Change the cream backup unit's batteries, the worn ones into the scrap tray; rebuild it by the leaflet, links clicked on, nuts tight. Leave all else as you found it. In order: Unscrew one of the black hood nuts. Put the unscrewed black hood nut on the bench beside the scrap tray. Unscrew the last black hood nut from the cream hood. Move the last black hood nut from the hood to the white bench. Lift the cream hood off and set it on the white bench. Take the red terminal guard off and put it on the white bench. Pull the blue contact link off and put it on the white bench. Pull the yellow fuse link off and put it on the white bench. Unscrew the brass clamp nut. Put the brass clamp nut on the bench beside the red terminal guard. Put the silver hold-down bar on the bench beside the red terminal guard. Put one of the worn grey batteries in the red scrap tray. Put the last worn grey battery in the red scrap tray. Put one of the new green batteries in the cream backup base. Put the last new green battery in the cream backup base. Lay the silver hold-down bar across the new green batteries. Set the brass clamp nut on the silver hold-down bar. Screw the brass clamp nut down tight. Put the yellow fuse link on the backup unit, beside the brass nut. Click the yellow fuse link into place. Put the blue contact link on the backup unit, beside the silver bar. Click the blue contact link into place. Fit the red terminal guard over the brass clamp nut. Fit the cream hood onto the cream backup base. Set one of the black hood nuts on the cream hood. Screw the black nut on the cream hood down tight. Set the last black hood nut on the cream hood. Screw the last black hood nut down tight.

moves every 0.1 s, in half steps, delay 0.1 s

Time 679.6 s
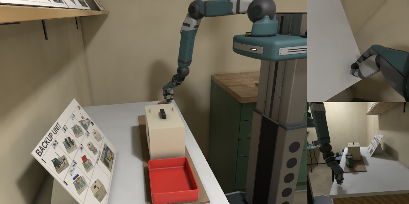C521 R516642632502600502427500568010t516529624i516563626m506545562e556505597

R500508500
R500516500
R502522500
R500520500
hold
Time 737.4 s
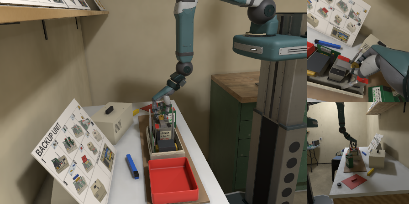C521 R503615502504597477400506508008t520531624i515563625m507545563e540475518

R502496494518472504500
R502496492518470502500t495533485
R502496492518470502500
R502496490518470504500t492532485
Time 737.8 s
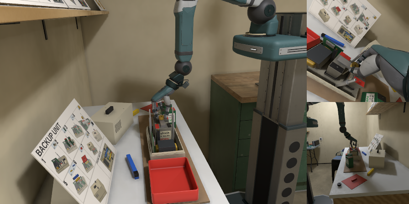C521 R503615503505599491401503489007t524532624i515563625m507545563e541474517

R502498490518470504500
R502498490518470504500t489531486i507465483
R502498490516472506500
R504498490514474506500t488531485
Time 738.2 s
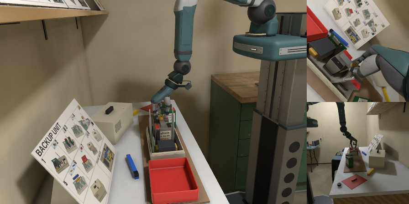C521 R503615503502600504405504470006t525533624i515563626m507545563e541474516

R504498492512478504500
R504498492510484504500t488531485i507464482
R502498494506490502500
hold
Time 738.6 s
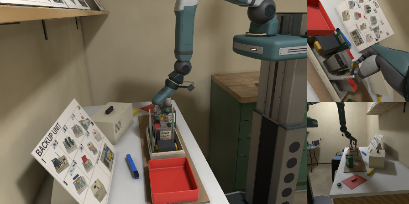C521 R503615502498599513410504456008t517532624i515564626m507545563e542474515

R500498502500500500500
Rt504532486
hold
Rt507532487i505466483
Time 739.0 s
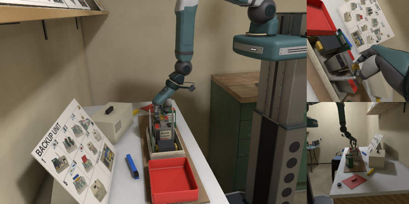C521 R503615501497599514411503454007t508531623i516563626m507545563e542474514

R500498502
R500498502500500500500t506525491i504473489
R502500502t502509498i501491498
Rt500499500i501502500
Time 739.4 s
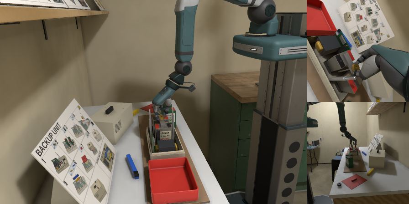C521 R503615501496599514411503454008t508530624i515562625m507545563e542474514

Rt500498500i501503500
Rt500496499i500505499
Rt503494500i499506500m500499505
Rt505496501i499505500m500498507
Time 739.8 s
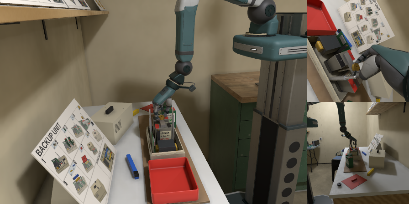C521 R503615501497599514411503454014t508527623i516567625m507545563e542474514

Rt505498501i499501500m500498508
Rm500500506
R498498500498504500500t502500500
R498498502494510498500
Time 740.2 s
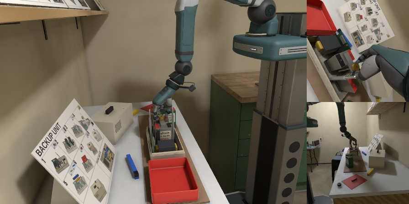C521 R503615501497599514411503454017t514524624i515570625m507543572e542474514

R498498504488518498500m499500501
R500498506486522498500t501500500
R500498504486520498500
R500498502490514498500m500500501
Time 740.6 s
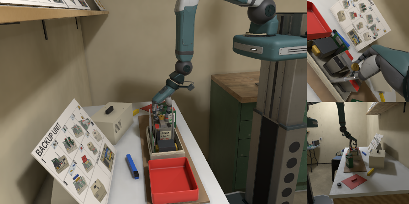C521 R503614501499600506406501466017t515524624i515570625m506543574e541474515

R500500502494508500500
hold
R500500500500500500500
hold
hold
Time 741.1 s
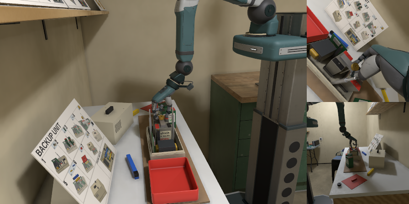C521 R503614501500600502404500470017t515524624i515570625m506543574e541474516

Rt500505500i500495500
hold
Ri500495500
Rt500504500i500499500
Rt500503499i500495499
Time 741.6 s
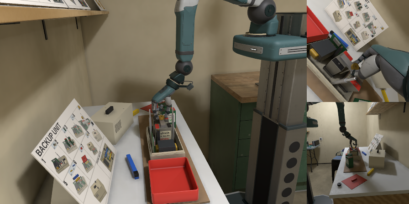C521 R503614501500600502405500470012t515528625i515567626m506543574e541474516

Rt501509498i501489497m500500497
Rt501514496i502483495
Rt501514496m500500497
Rt501515495i502484495m500500497
Ri503484495m500500497
Rm500500497
Rt501515496m500500497
hold
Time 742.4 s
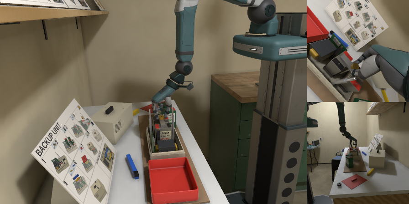C521 R503614501500600502405500470010t515530624i516565625m506543569e541474516

Rm500500497
hold
hold
Rm500501498
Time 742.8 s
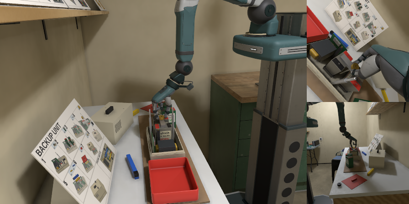C521 R503614501500600502405500470010t515530624i516565625m506543565e541474516

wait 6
Rt501508498i501492498m500500501
Rt500496500i500504500m500500502
Rt500495500i500505500m500500503
Rm500500503
Rt501498500i499502500
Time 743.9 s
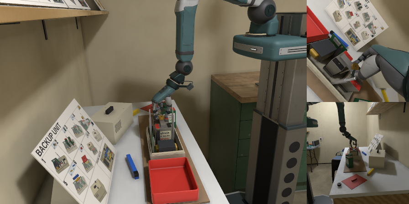C521 R503614501500600502405500470016t515526624i516569625m506544566e541474516

Rm500500502
Rt502501500i499498500
Rt501507499i500492499m500500502
Rt501516497i502484497
Rt501520495i503480495
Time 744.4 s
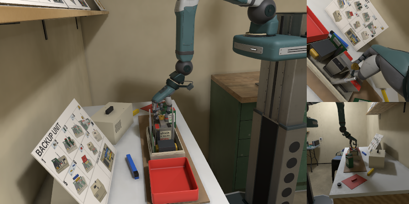C521 R503614501500600502405500470012t517528624i515567625m506544568e541474516

Rt496517495i503481495m500500501
Rt496517495
Ri504481494
Rt498519495
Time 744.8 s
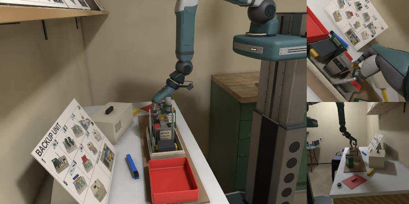C521 R503614501499600502405500470009t513530624i516565626m506544569e541474516

Rt499520495i505481494
Rt500521495
Ri501481494m500500501
Rt504520496i499481494
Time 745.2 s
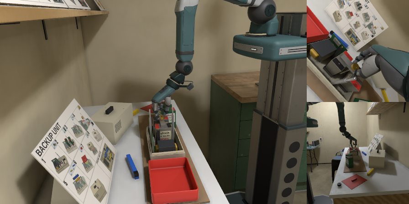C521 R503614501500600502404500470005t506533624i524562626m506544570e541474516

Rt505520496
Rt496501500i504499500
Rt495498500i504503500
Rt496496500
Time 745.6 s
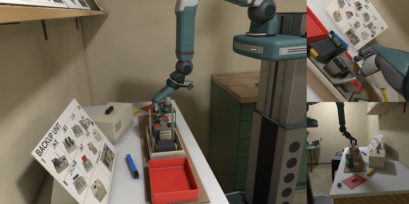C521 R503614501500600502404500470000t501536624i529559626m506544570e541474516

Rt501494500i499506500
Rt508492500i492508500
Rt515492500i486508500
Rt515494500i486505500
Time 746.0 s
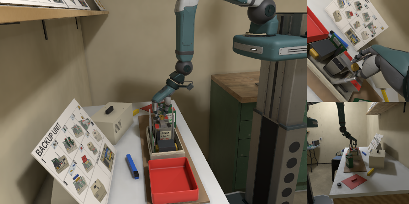C521 R503614501500600502404500470011t504529624i526566626m506544570e541474516

Rt510501499i492498499
Rt504511498i498488498
Rt502519496i502481496
Rt497517496i502482495
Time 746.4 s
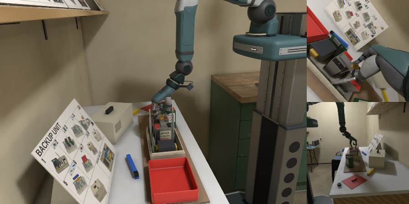C521 R503614501500600502404500470009t516530623i515565625m506544570e541474516

Ri503483495
Rt497517495i503482494
Ri504482494
Rt498519495i504482494
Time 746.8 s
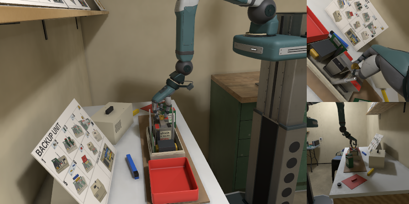C521 R503614501500600502405500470008t513531624i516564625m506544570e541474516

Rt498520495i504481494
Rt500520495i503481494
Rt502521496i501481494
Ri498481494
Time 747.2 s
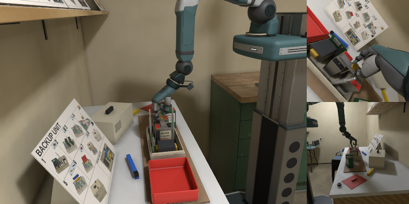C521 R503614501500600502404500470004t506534624i525561625m506544570e541474516

Rt497502500i503498500
Rt495499500i503501500
Rt495498500i505502500
Rt498496500i501504500
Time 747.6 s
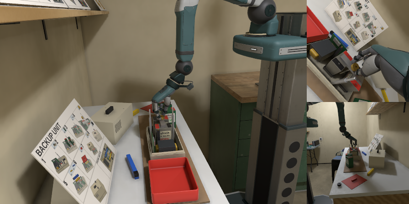C521 R503614501500600502404500470002t500535624i530560625m506544570e541474516

Rt505493500i495507500
Rt513492500i488508500
Rt516493500i485506500
Rt512498500i489501500
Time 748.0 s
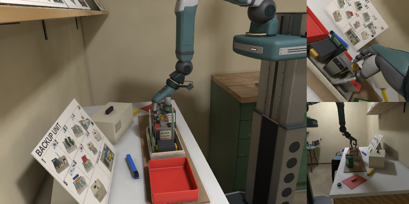C521 R503614501500600502405500470013t508528624i523568626m506544570e541474516

Rt506507498i495492498
Rt503516496i501483496
Rt502519495i503481495
Rt497517495i503482495
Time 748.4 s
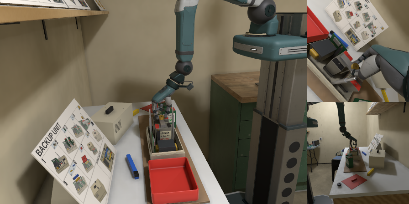C521 R503614501500600502405500470009t516530623i515565625m506544570e541474516

hold
Rt497517495i503482494
Rt498518495i504482494
R500500502t498520495i504481494
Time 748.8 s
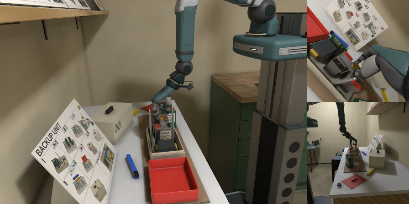C521 R503614501499600502405500470009t513531624i517564625m506544570e541474516

Rt499521495i504481494
Rt500521496i502480494
Rt502521496
Rt505520496i497481494
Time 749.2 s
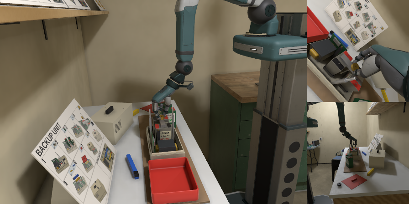C521 R503614502499600502404500470003t505534624i526561626m506544570e541474516

Rt496501500i503499500
Rt495498500i505502500
Rt496496500i503503500
Rt502494500i498506500
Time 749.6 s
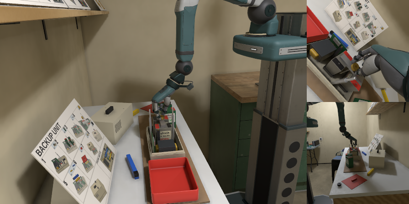C521 R503614502500600502404500470002t499535624i531560626m506544570e541474516

Rt510492500i491508500
Rt516492500i486507500
Rt514496500i487503500
Rt509503499i493496499
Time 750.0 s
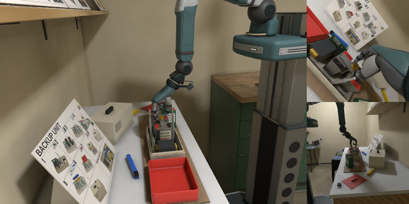C521 R503614502500600502404500470015t511527624i520569626m506544570e541474516

Rt504513497i499487497
Rt502519495i502481495
Rt497517495i502481495
Rt497517495i503482495
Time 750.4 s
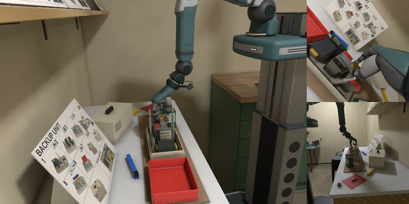C521 R503614502500600502405500470009t516530624i516565625m506544570e541474516

Rt497517495
Rt497518495i504482494
Rt498519495i504481494
Rt499520495
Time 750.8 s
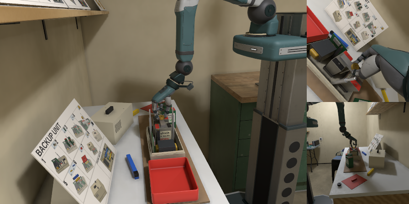C521 R503614501499600502404500470008t512531624i519564626m506544570e541474516

Rt500521496i501480494
Rt502521496i499480494
Ri499480494
Rt496502499i504497499
